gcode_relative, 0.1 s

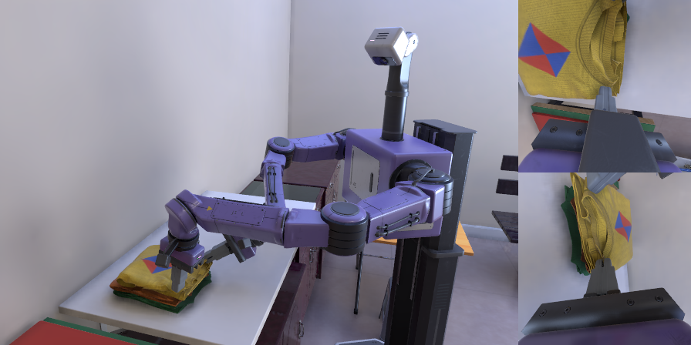R 600 104 75, 86 -15 -49, 46 -18 87, 2. L 677 221 72, 15 -15 -98, -79 58 -20, 0. Base. Camera 607 1042 610, -14 -94 -30, -99 15 0

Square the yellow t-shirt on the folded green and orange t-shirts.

T1 G91 G1 X0.7 Y-0.4 Z0.8 A0.0 B0.0 C0.0 S12.2
T2 G91 G1 X0.0 Y0.0 Z0.0 A0.0 B0.0 C0.0 S0.4
